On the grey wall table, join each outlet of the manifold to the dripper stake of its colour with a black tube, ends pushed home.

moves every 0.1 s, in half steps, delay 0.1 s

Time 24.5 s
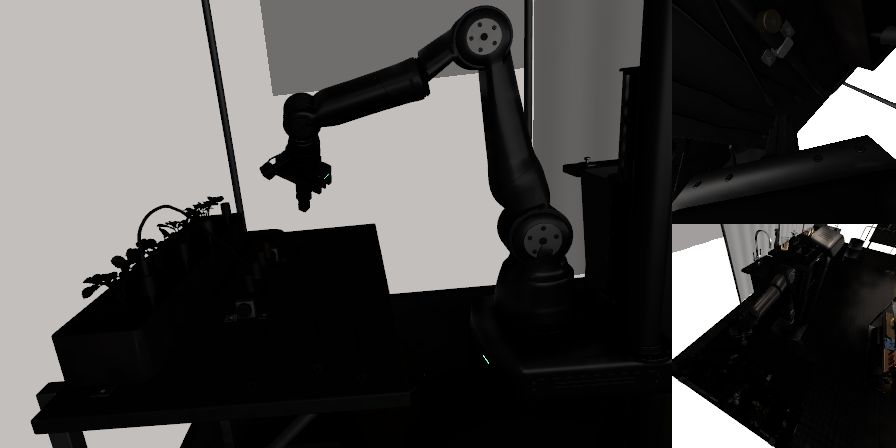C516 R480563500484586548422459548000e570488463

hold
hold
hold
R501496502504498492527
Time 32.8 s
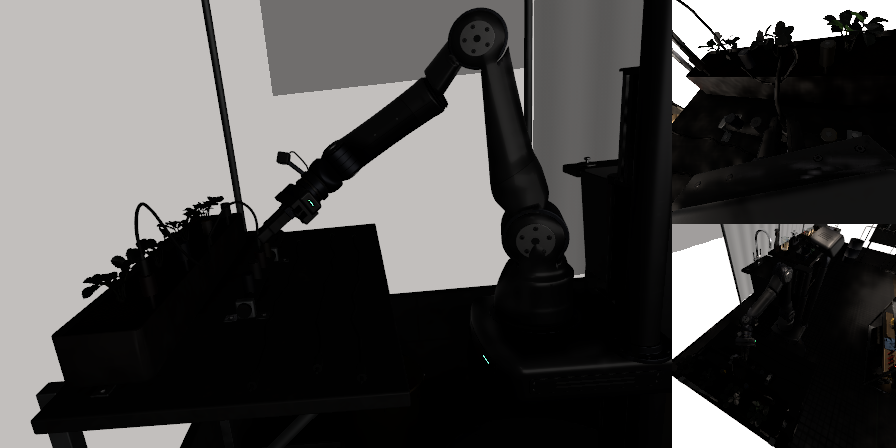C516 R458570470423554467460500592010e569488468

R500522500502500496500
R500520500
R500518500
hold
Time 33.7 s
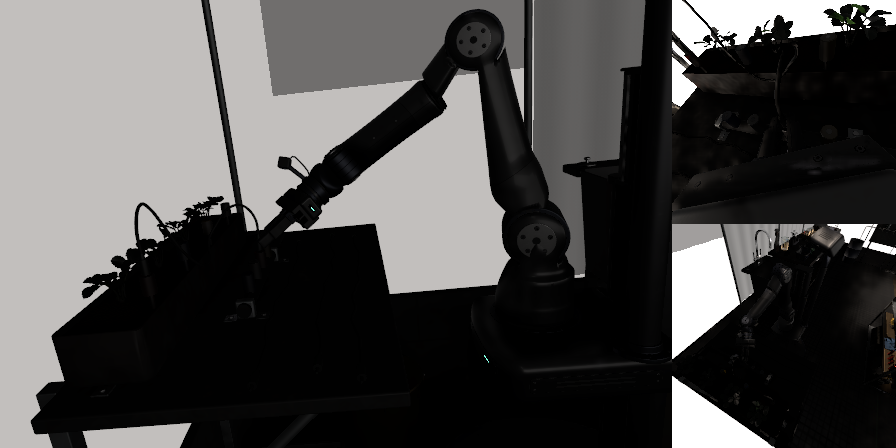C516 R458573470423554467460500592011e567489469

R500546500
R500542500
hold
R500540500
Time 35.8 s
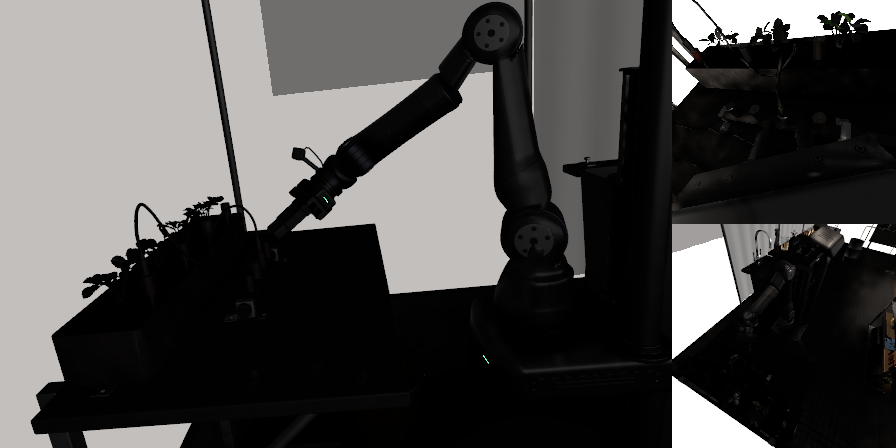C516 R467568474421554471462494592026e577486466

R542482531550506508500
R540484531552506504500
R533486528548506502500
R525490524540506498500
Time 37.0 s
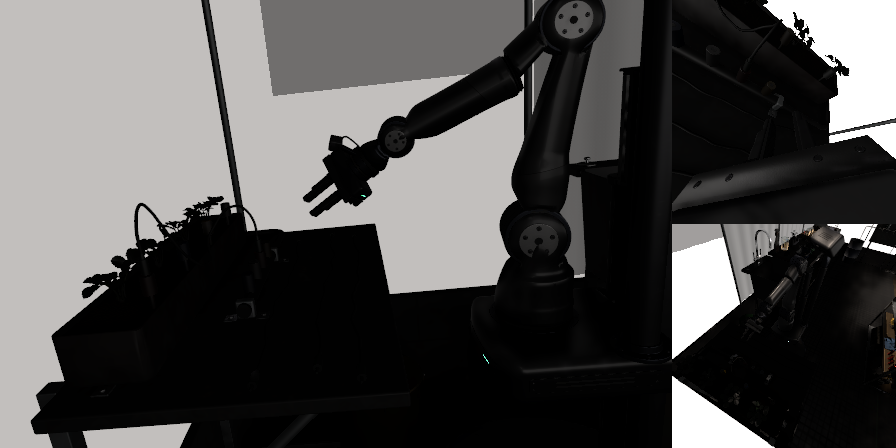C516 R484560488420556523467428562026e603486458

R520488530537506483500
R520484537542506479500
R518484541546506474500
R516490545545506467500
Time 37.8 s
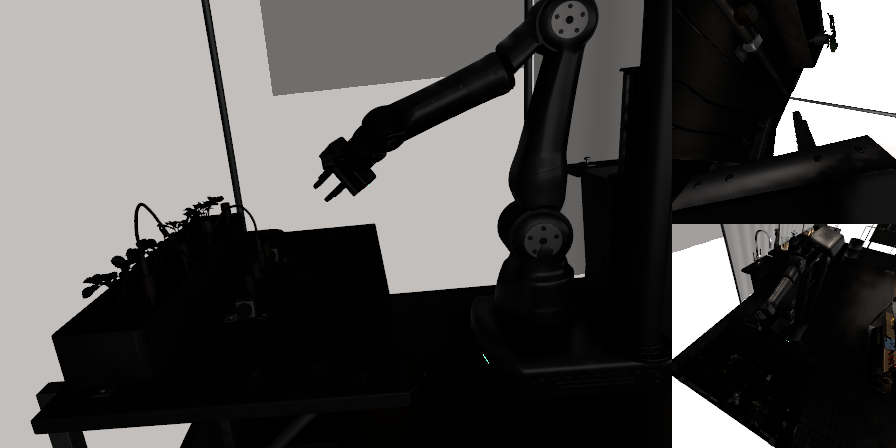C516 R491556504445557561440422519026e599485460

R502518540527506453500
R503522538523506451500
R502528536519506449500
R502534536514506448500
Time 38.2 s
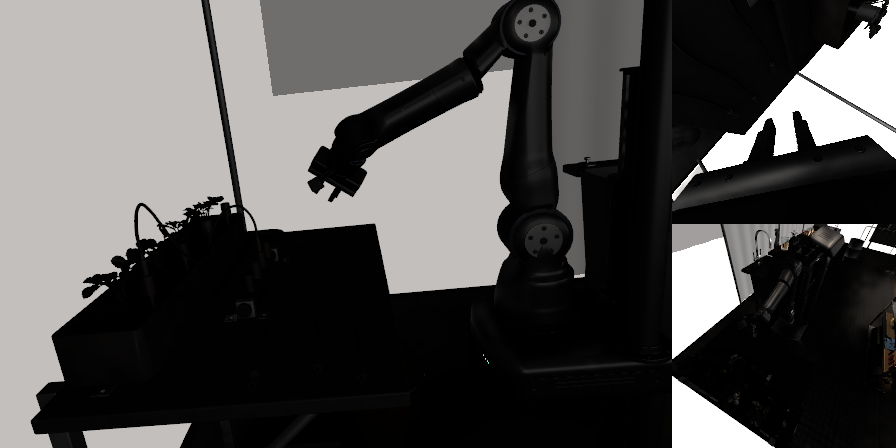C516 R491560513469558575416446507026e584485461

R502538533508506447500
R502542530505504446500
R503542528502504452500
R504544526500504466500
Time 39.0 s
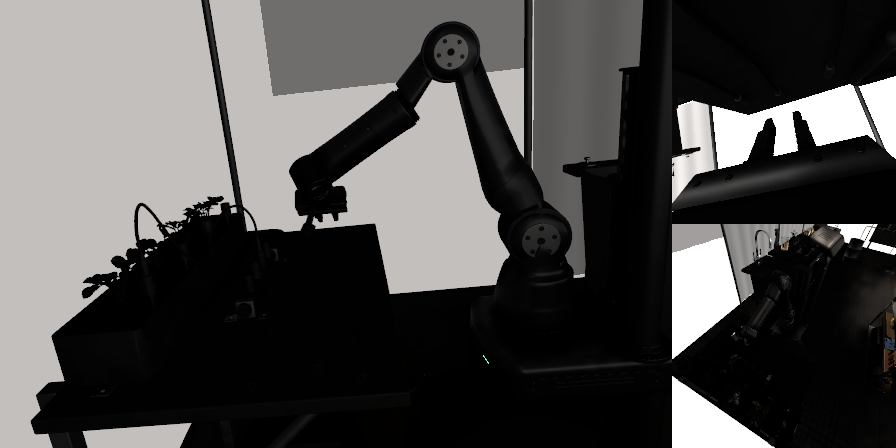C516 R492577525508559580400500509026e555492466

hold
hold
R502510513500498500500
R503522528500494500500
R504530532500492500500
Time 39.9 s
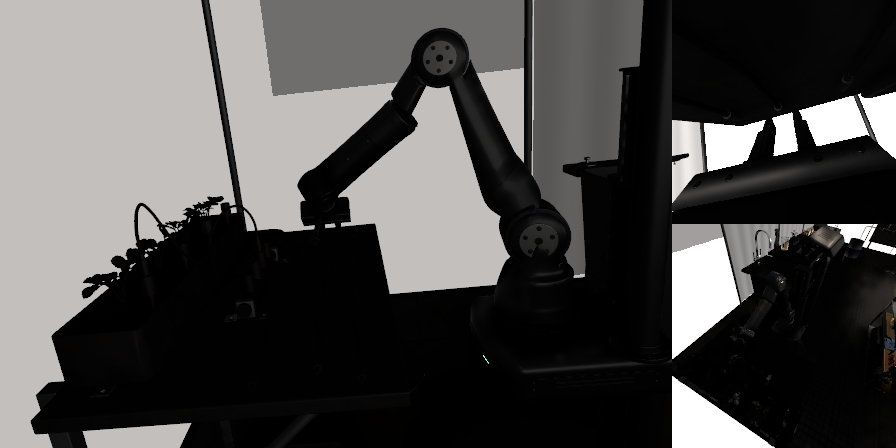C516 R493586532504559581400500504026e552494470

R501516502
R501508502500500500500
hold
hold
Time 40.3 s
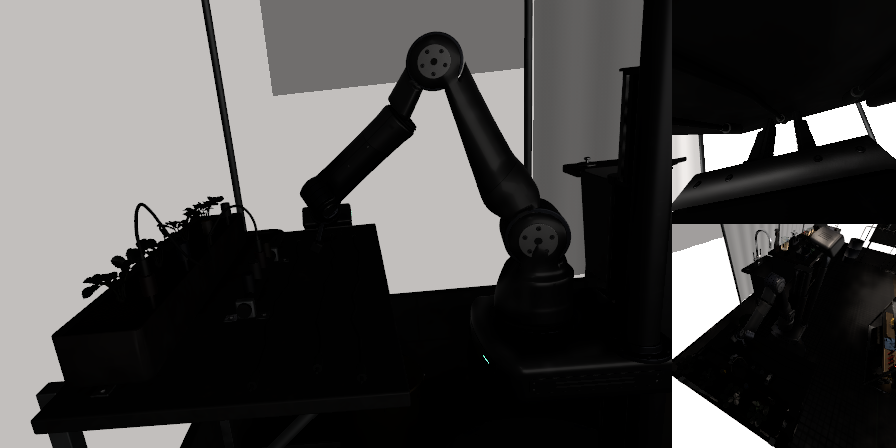C516 R493589533503559581400500504027e550495471

R500504500500500500473
hold
hold
R501504502
hold
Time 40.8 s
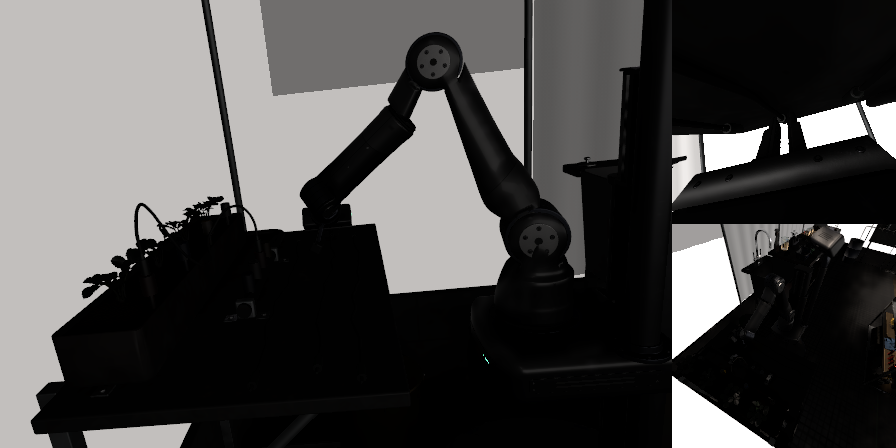C516 R493589533503558581400500504011e550495471

hold
R500492500
R500470500
R495442496497500510500
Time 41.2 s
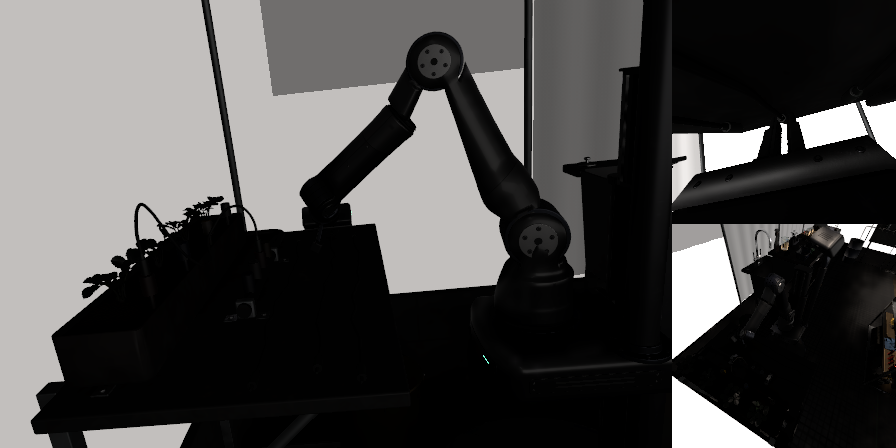C516 R492588533503559581400500504010e550495470

R486422488496500525500
R477412479494502539500
R469412468488504548500
R460418462483504552500
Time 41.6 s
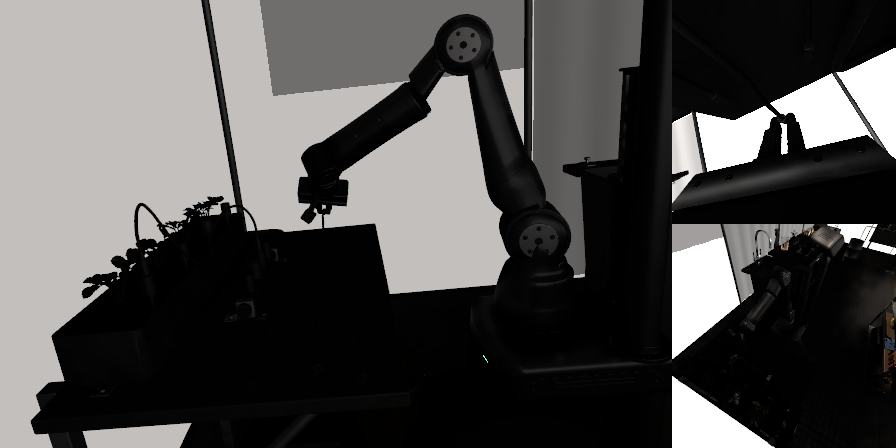C516 R489571529491561579402479505010e562490467

R455424459479504553500
R455438459477506549500
R451446457473506547500
R447452455469506545500
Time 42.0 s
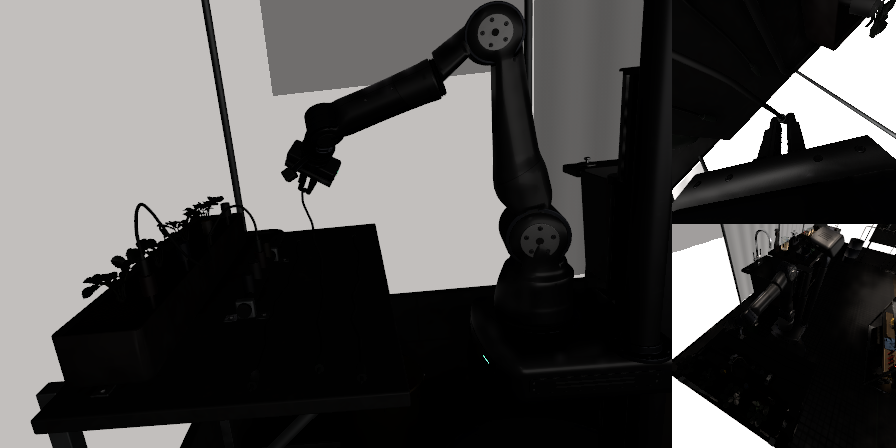C516 R479555520469566569418445516010e574487464

R446458453465508543500
R446464453462508540500
R445468451458510538500
R445474451455510533500
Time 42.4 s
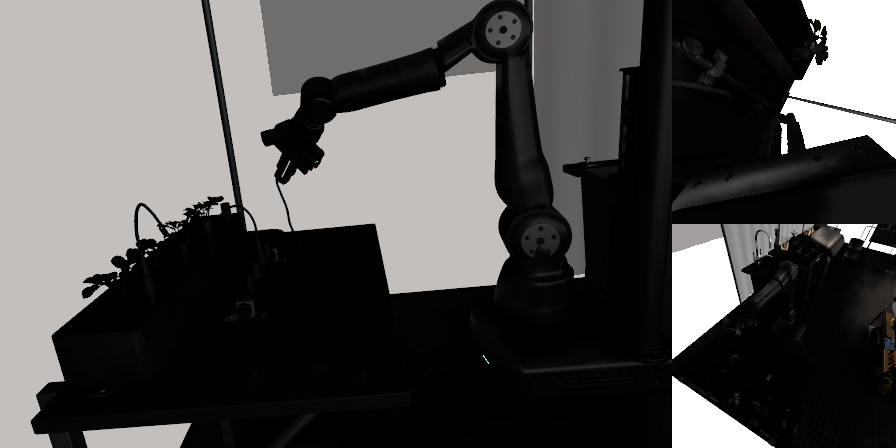C516 R467546510452570553440430538010e576486463

R443480452452510530500
R443484452452512525500
R443490452450514519500
R443494452449514515500
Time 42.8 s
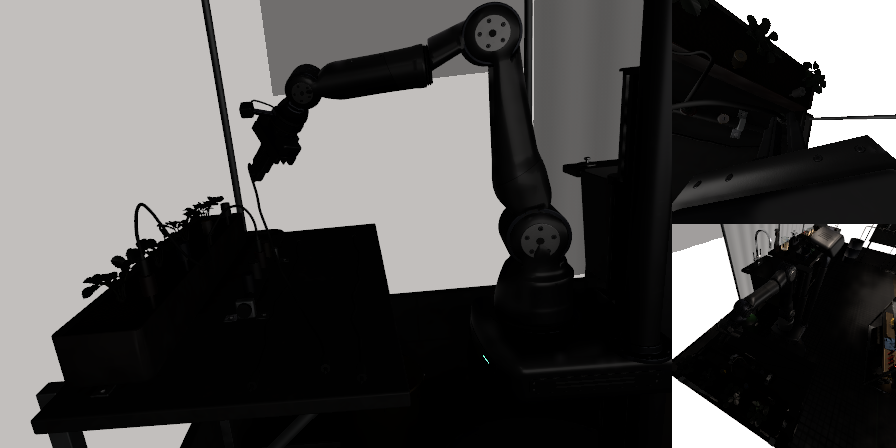C516 R454542499441574532460438567010e572487464

R443500455448514511500
R444504457448514506500
R445510459447516502500
R450516462450516497500
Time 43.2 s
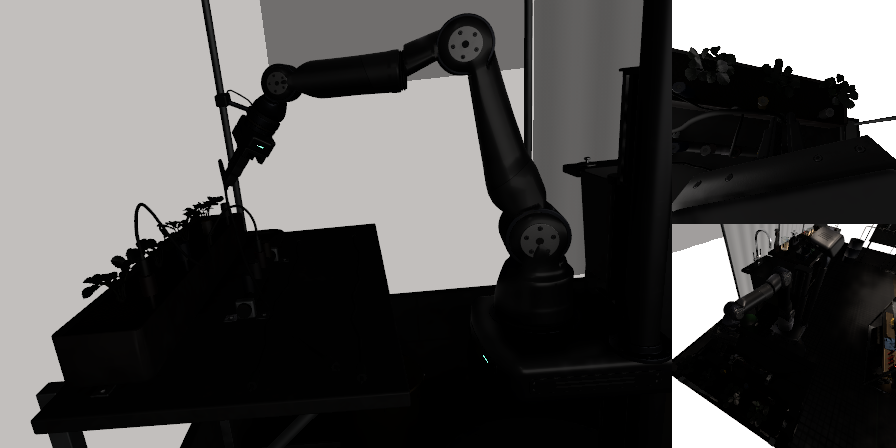C516 R441543489438578509472468590010e562490466

R459520471458516493500
R469522478468512494500
R481522487478508497500
R491516494489504498500
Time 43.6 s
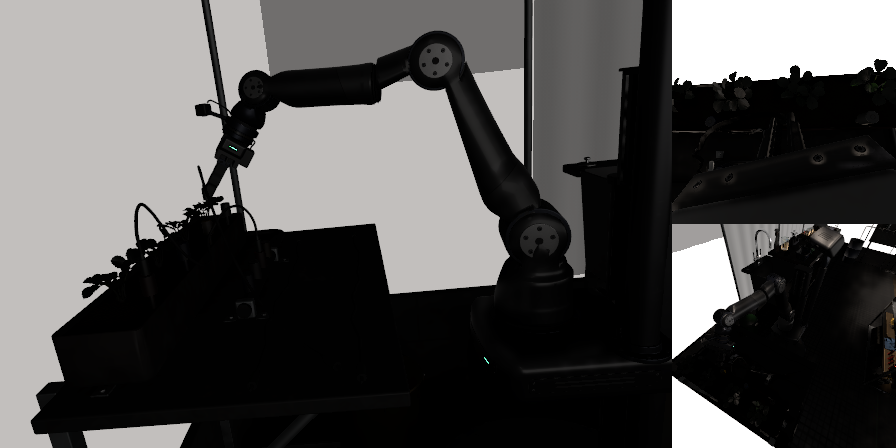C516 R432548483442581492482496598010e550495469

R496508498494502499500
hold
hold
hold
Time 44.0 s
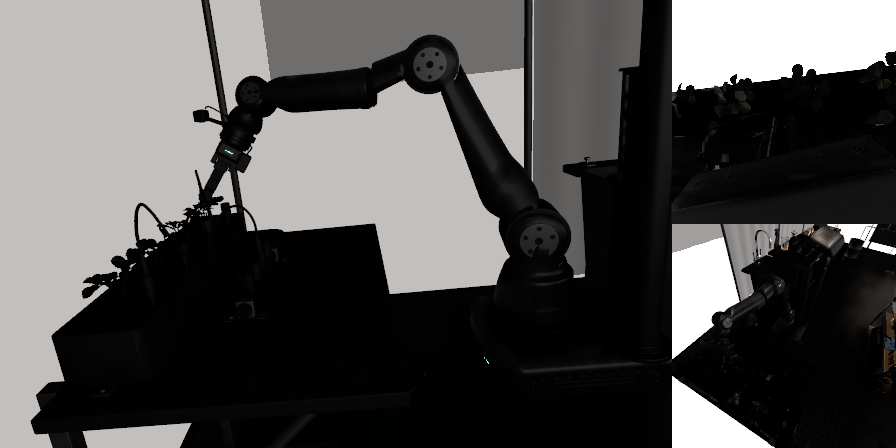C516 R431550482442581490483500599010e548496470

hold
R503514500
R503528500
R501528502
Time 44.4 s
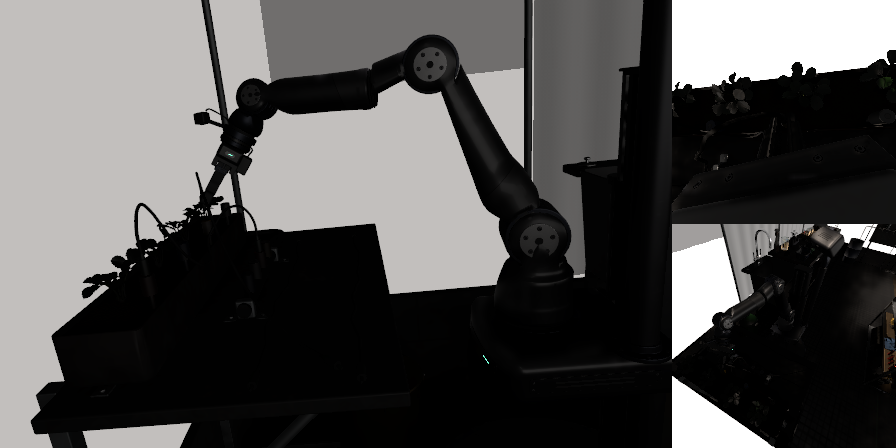C516 R431552482442581490483500599010e548496470

R501520502
R503520500500500497500
R501522502502500496500
R501520502
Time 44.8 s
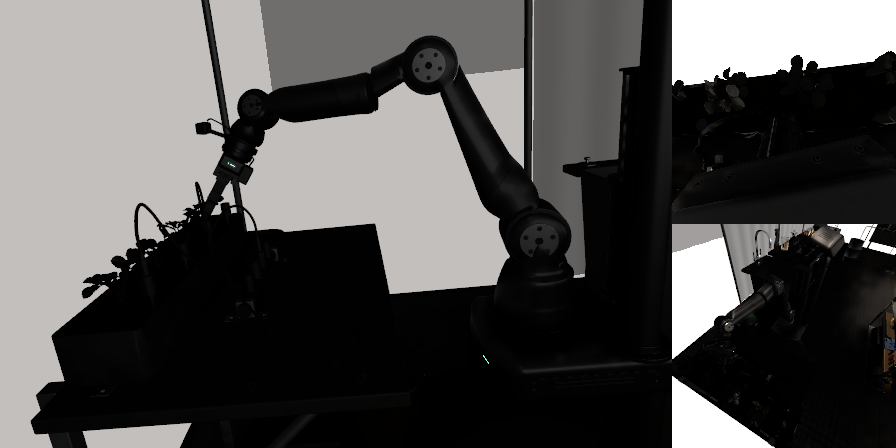C516 R431556482442581490483500599010e547496470

hold
hold
R502528503501500492500
R502538503
R502546503500500490500
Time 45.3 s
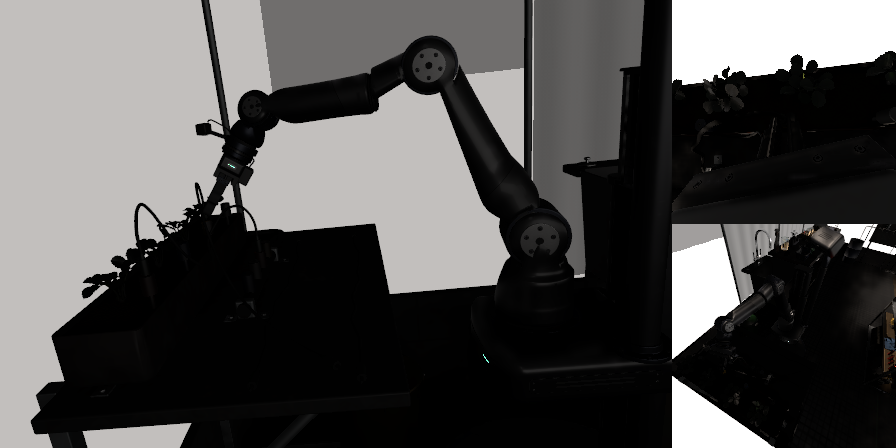C516 R431556482442581490483500599010e547497470

R502552503502500489500
R502546503
hold
hold
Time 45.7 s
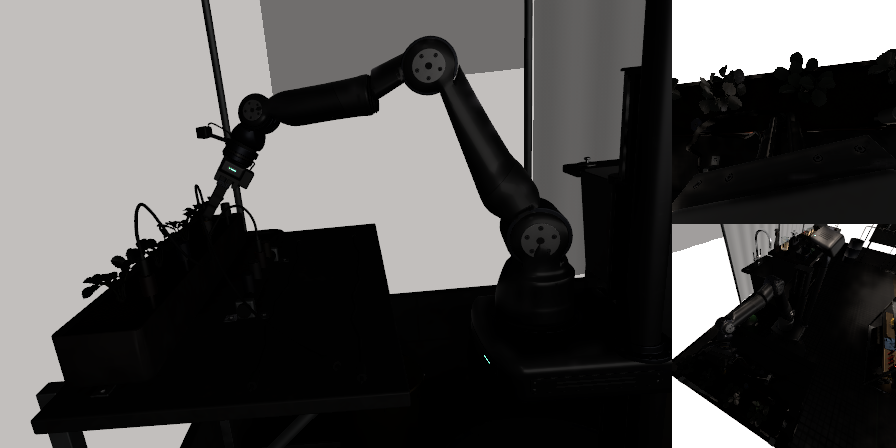C516 R431558482442581491483499599011e547497470

R502542503
R502528503500500490500
R502514503500500493500
R502502503500500497500
R502492503500500500500
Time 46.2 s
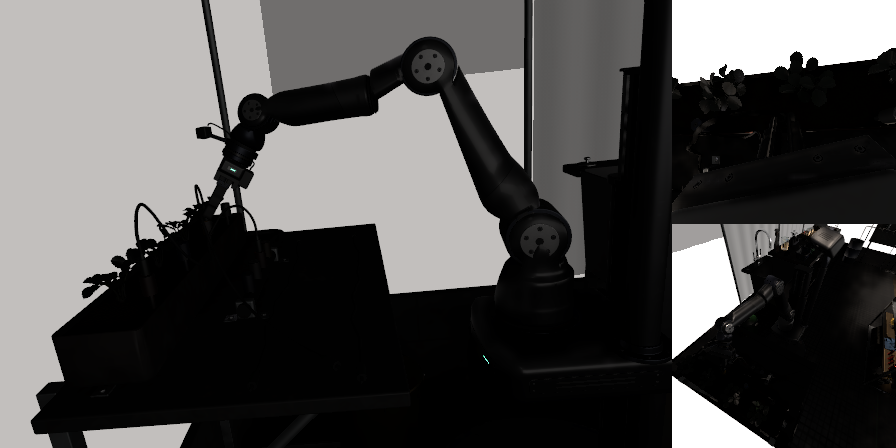C516 R431558482442581490483500599011e547497470

R502490503
hold
hold
R502490503500502503516
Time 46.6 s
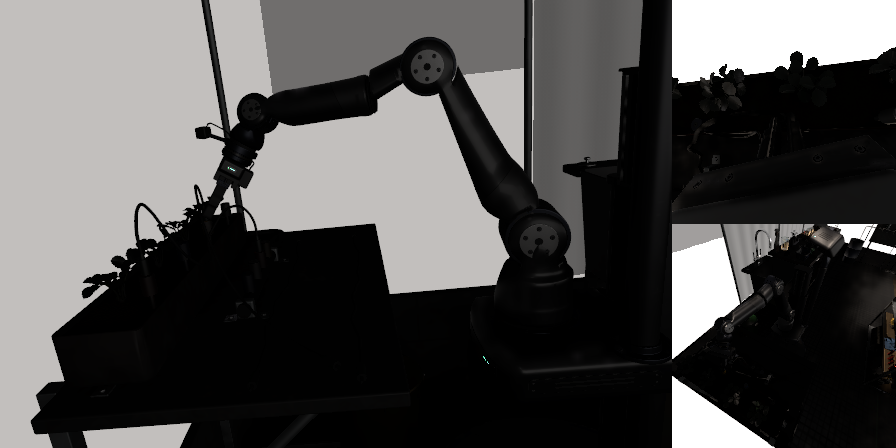C516 R431558482443581490483500598011e547497470

hold
hold
R503498500
hold
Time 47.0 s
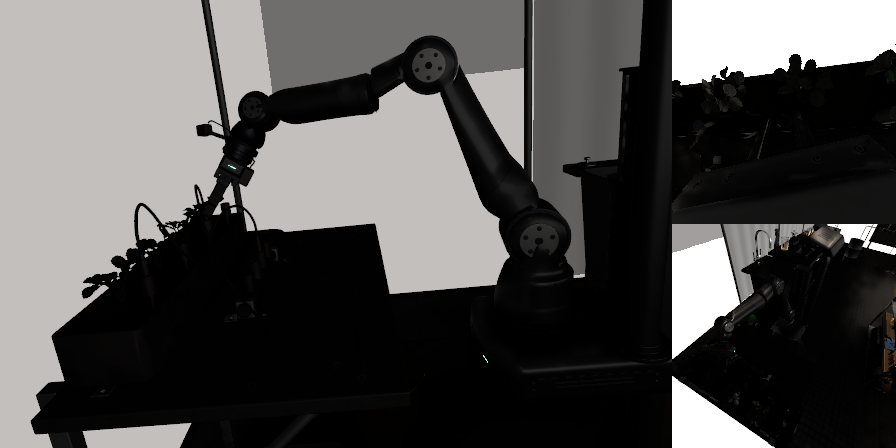C516 R431557483442581490484500599027e547496470

hold
R513494501
R532486504
R555478507497500500500
R575474505490502500500
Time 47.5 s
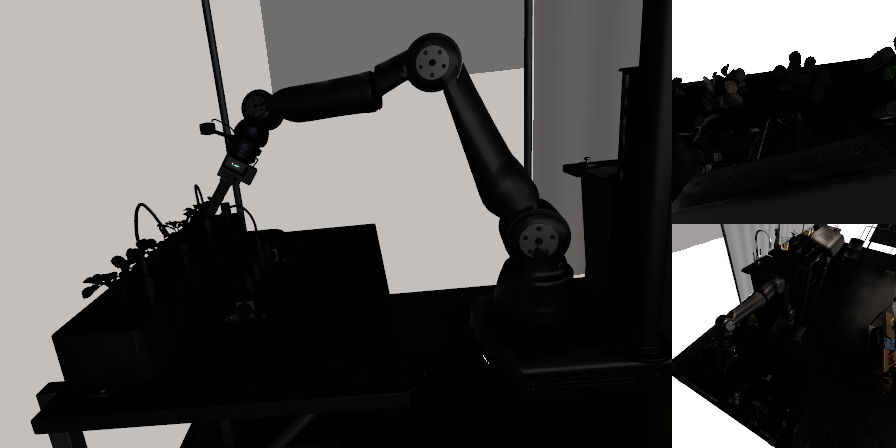C516 R434556483442581490484500599027e550495470

R590472491479506498500
R602472470464510494500
R599478450456510490500
R586486432452510485500
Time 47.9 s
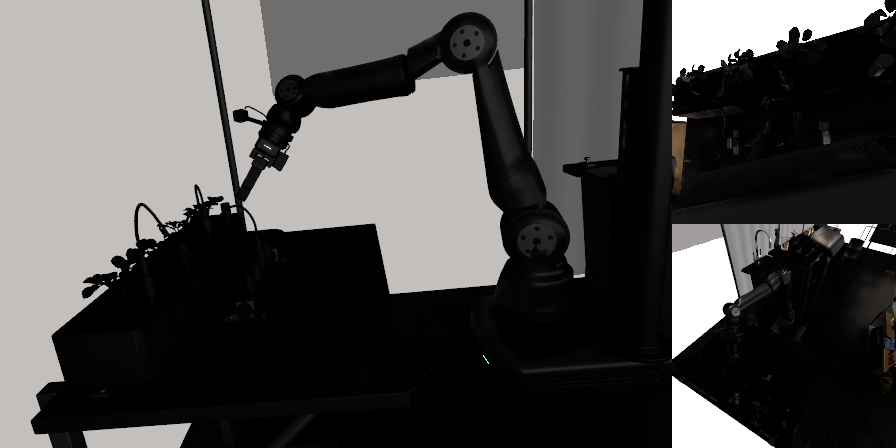C516 R453550480442579480488516598027e567489468

R573494420452512478500
R560498416453512473500
R551502413455510469500
R542504415458508466500
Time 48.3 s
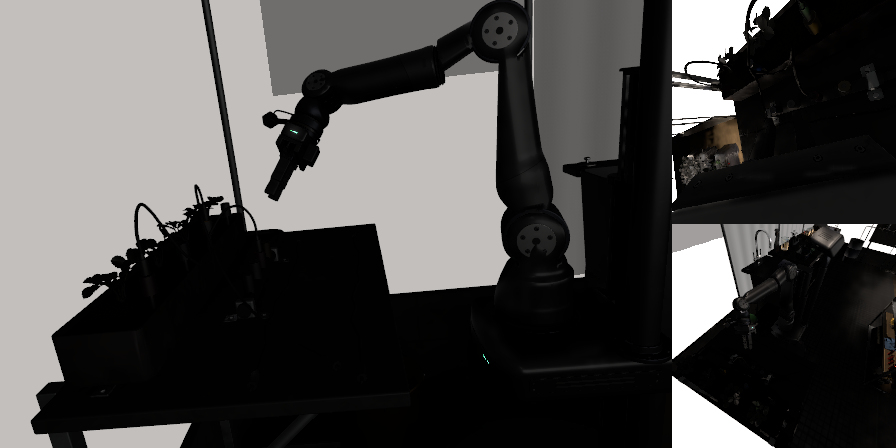C516 R469548464451576457502550587027e578486465

R537508416460506462500
R531510420465506459500
R528512420470506455500
R527512421473504453500
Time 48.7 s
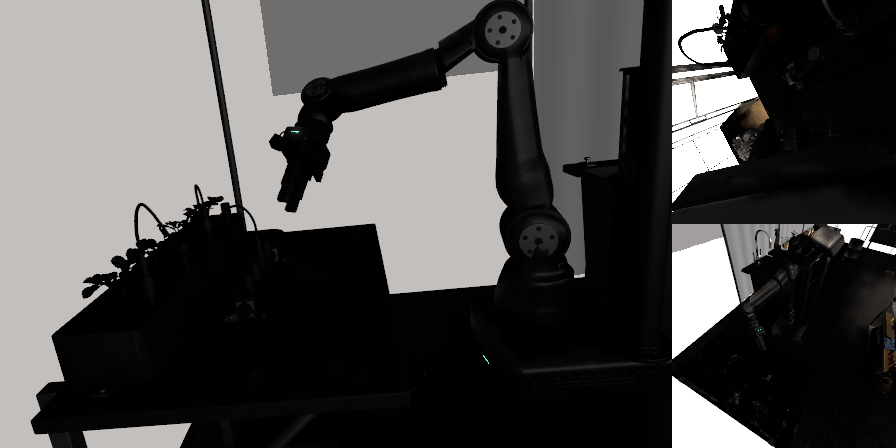C516 R477550446468572438524569568027e576486464

R523514423479504451500
R520516426483504450500
R519520424487502448500
R517522425491502447500
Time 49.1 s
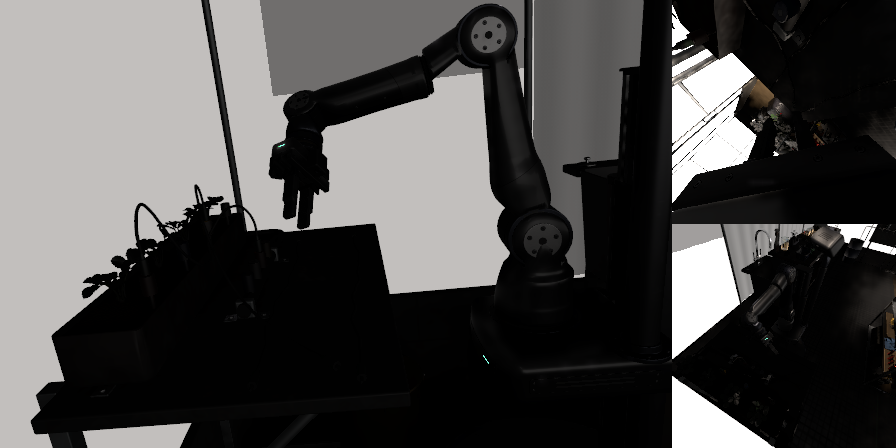C516 R482553429491568427552566555027e568488463

R513526426497502448500
R511528427499502448500
R511536423505500446500
R509544424509500449500
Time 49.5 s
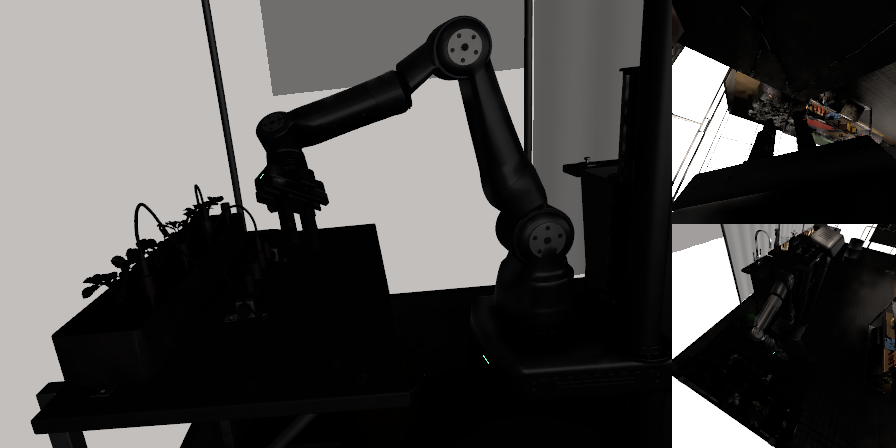C516 R485559412517564425574542552027e555492459

R507552428512500452500
R506556436514498458500
R506556451512498469500
R508548467505500486500
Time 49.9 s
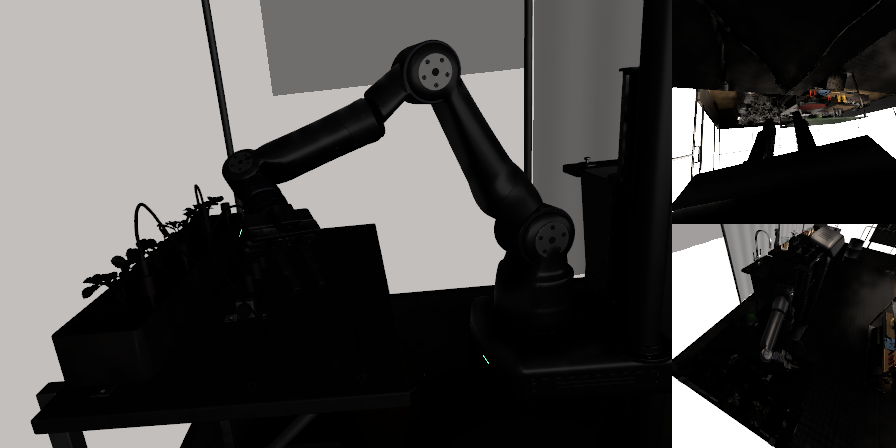C516 R487570396541560431583507555027e540501451

R506534481
R504514495500500500500
hold
hold
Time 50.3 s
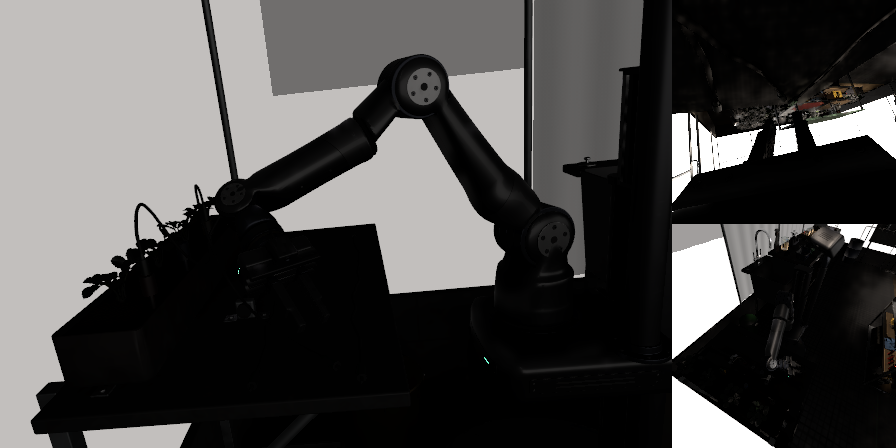C516 R488578391545559433583500555027e535505447

R501498502
hold
R503500498
R510510490
R517520480500498500500
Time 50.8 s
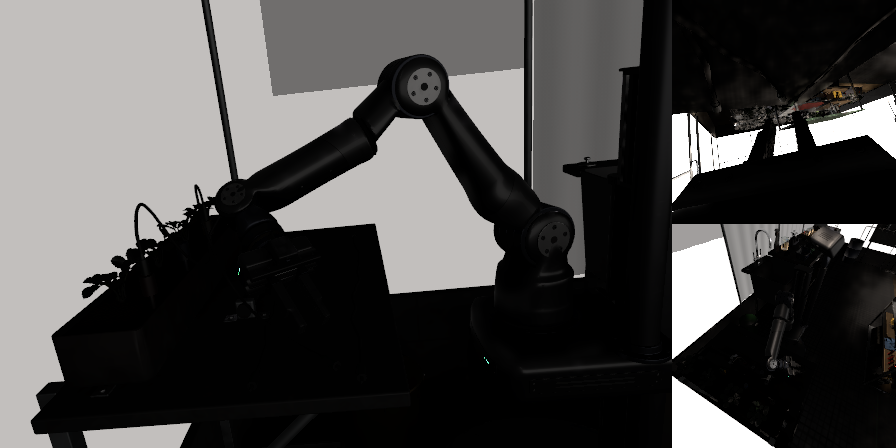C516 R488578390545559433583500555027e535505447

R521528475
R519532479500496500500
R514530485
R509528491
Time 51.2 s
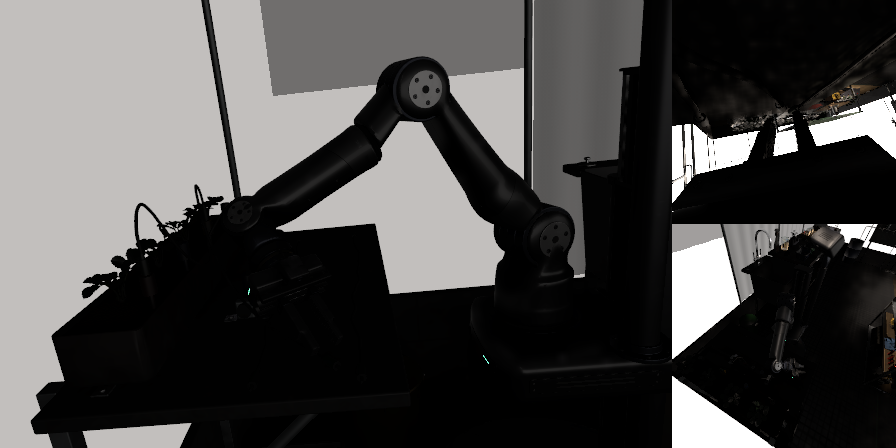C516 R492585385547559434582500557027e535506445

R505522496
R503516500
R503508500
hold
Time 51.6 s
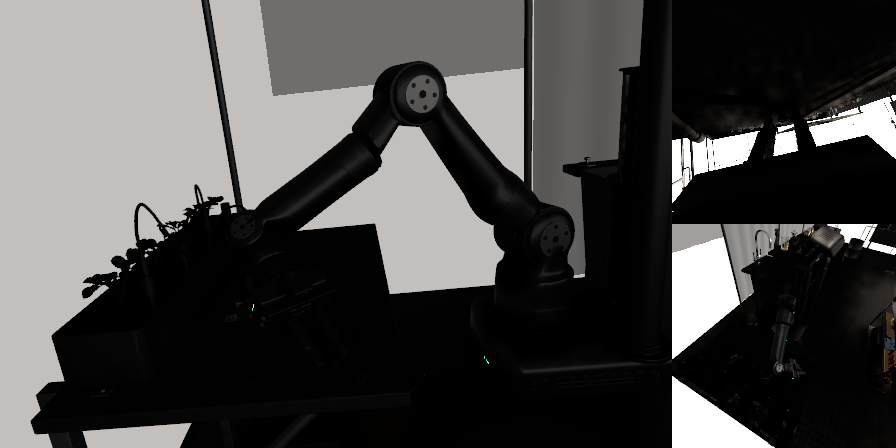C516 R493589384547559434582500557026e533507443

hold
R501504502500500500473
hold
hold
hold
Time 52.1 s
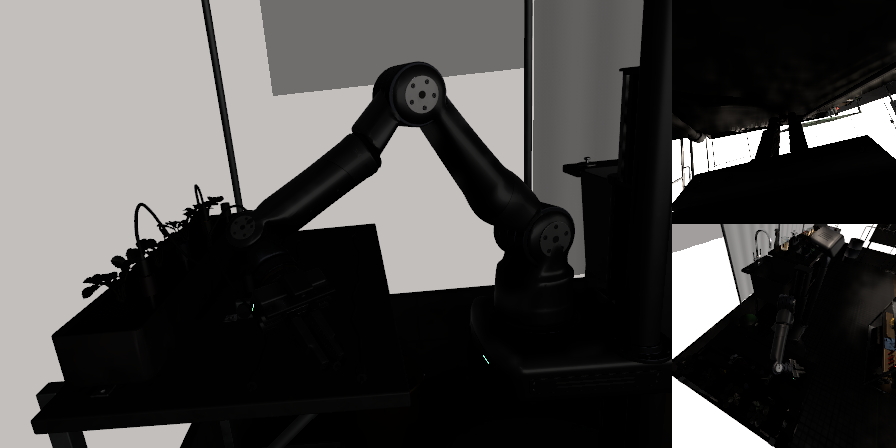C516 R493589384547558433582500557012e533508443

hold
hold
R501492502
R502470503501500502500
R501444512495502511500
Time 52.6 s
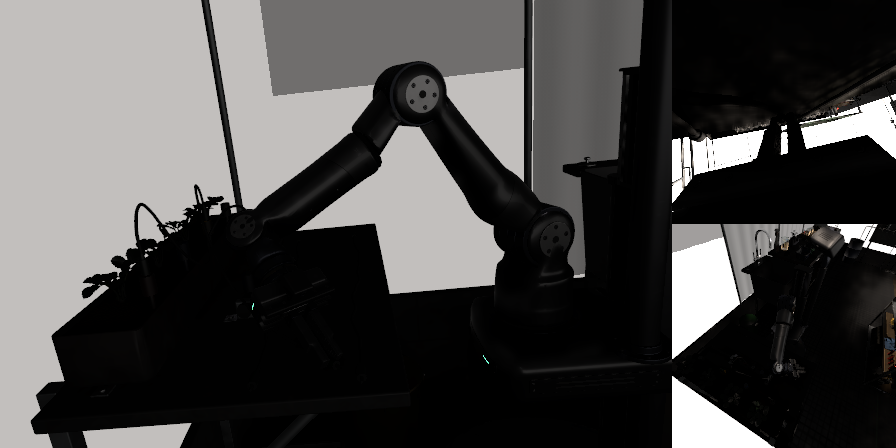C516 R493588384547559434582500557010e533507443

R499428526488506524500
R496424542486510535500
R492428558487512547500
R489436570489512553500
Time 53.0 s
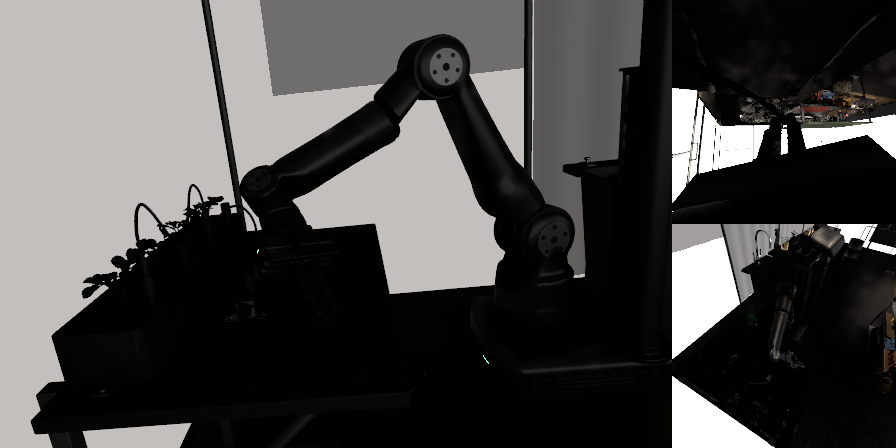C516 R492573391530561427583521552010e545498449

R488448578493512555500
R486458582501512556500
R484466583507510554500
R479472587513510552500
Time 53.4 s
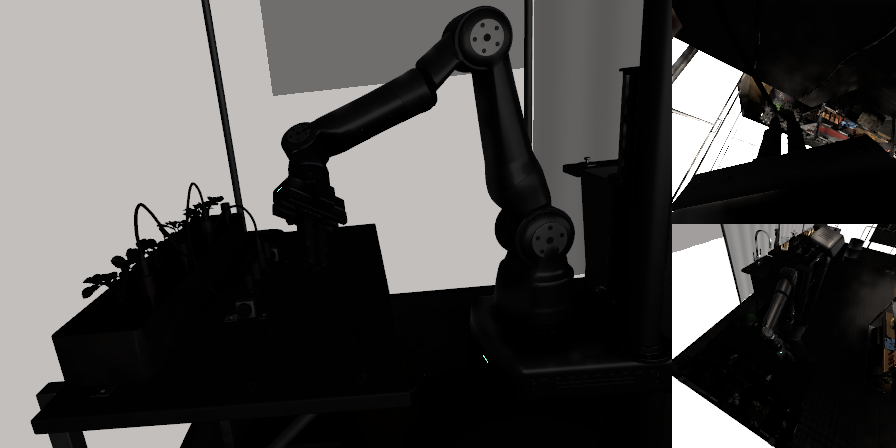C516 R488562408497565424570556544010e565489458

R477478591519510550500
R476482592525510548500
R475486595530510548500
R472492594535508544500
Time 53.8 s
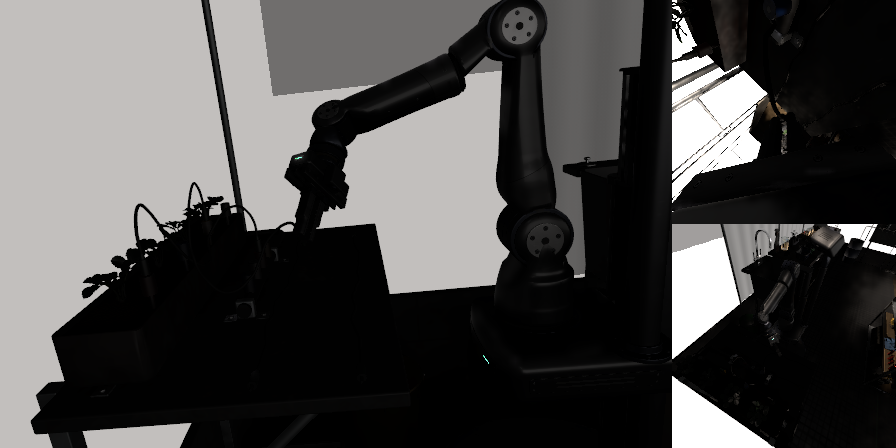C516 R483557428466569436549571550010e580486461

R469494597541508539500
R466498596545508531500
R465500598549508526500
R464504596551506522500
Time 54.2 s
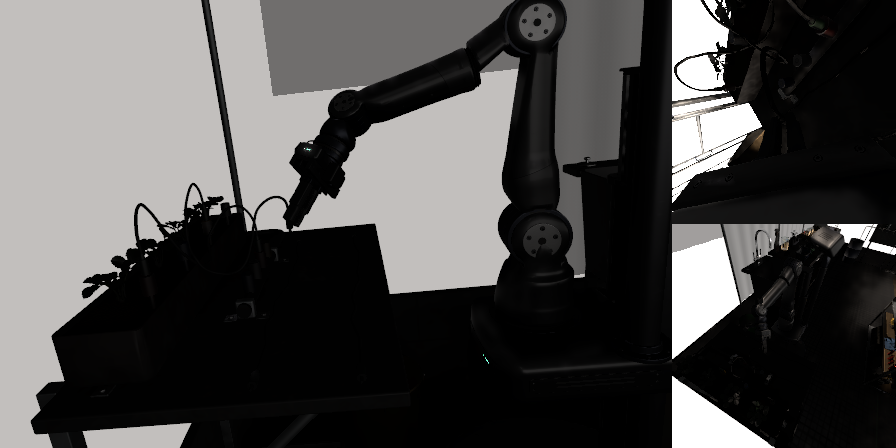C516 R477556449444573460533564570010e588485461

R461508596555506517500
R457514593556506509500
R454518590557506500500
R457520581552504494500
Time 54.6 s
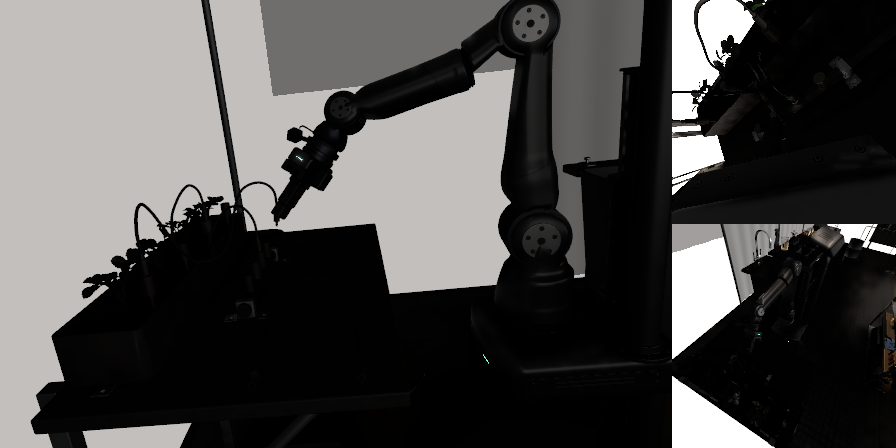C516 R468559470436576493530534589010e586485461

R461522566545502490500
R467522549535502490500
R475522530524502492500
R485516516512502496500
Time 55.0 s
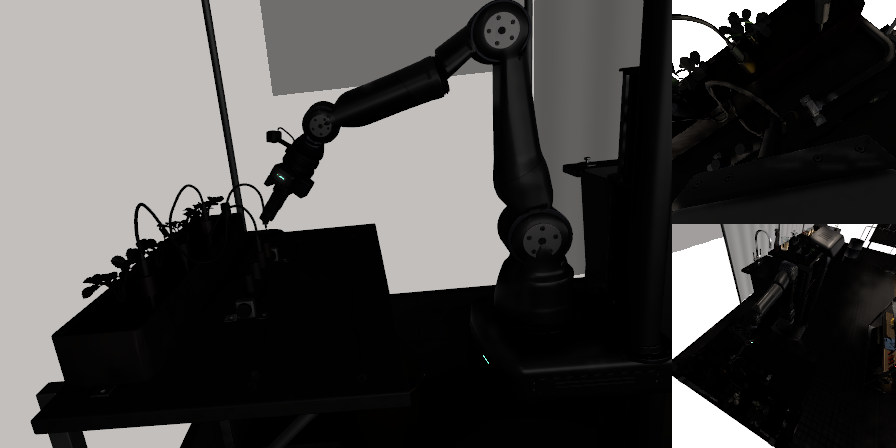C516 R460563483441579518532503595010e575486463

R493510508503502498500
hold
R498500501
R500500500
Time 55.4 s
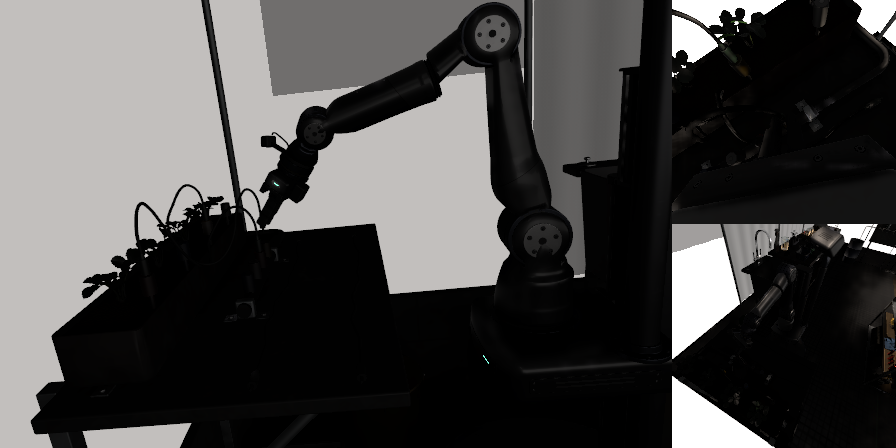C516 R459565484442579521533500594010e571487463

hold
hold
hold
hold
R500512503
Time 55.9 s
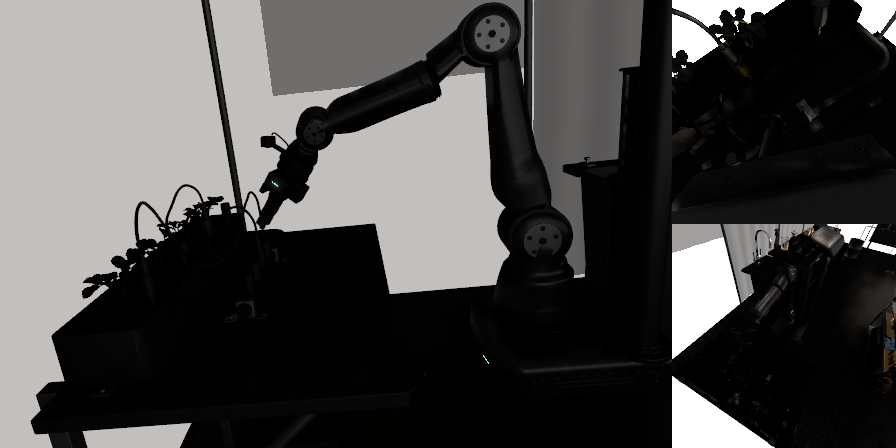C516 R459565484442579521533500594010e571487463

R500526503
R500526503
R501520502
R501520502499500498500
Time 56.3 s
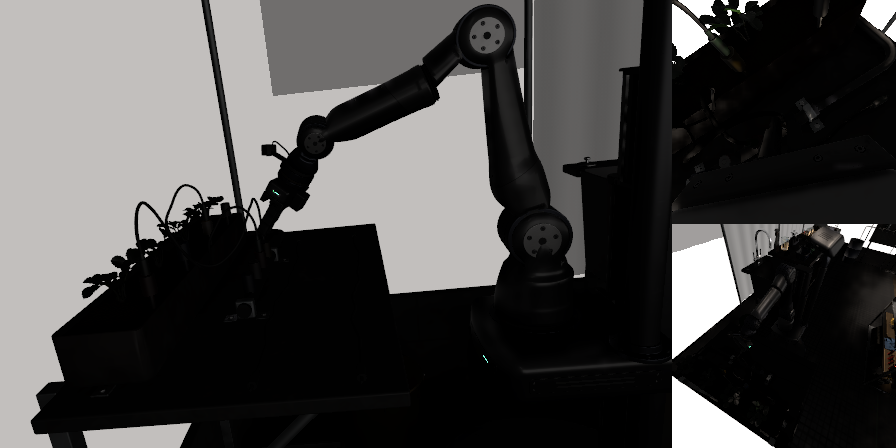C516 R458570485442579521533500594010e569488463

R501522502499500496500
R503520500
hold
hold
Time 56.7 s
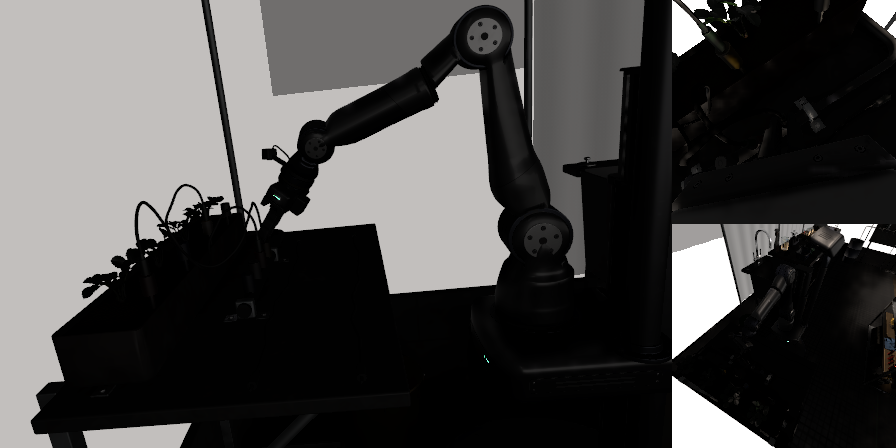C516 R458572485442579521533500594010e568488463

R503528500497500492500
R504538499
R504544499497500490500
R504546499
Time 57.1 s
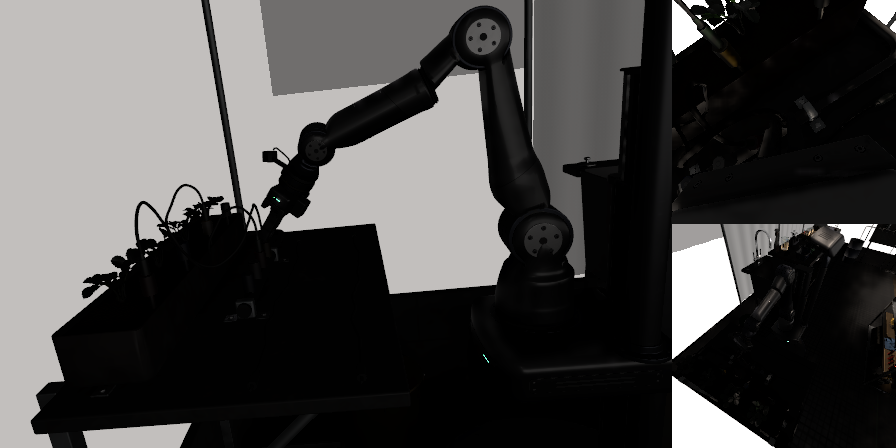C516 R458573485442579520533500594010e567488463

R504548499
hold
hold
R503538500
R503524500497500492500
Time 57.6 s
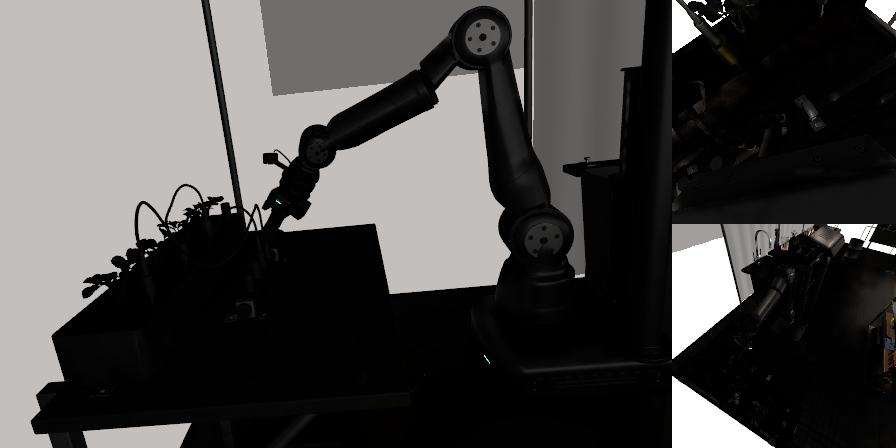C516 R459574485442579520533500594010e567488463

R503510500498500494500
R503498500500500497500
R503488500500500500500
R503486500
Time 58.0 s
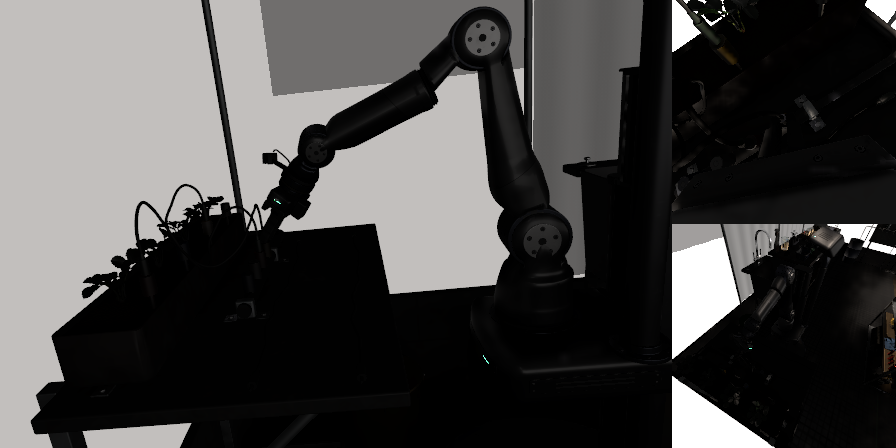C516 R459574485443579520533500594010e567488463

hold
hold
R503486500501500504516
hold
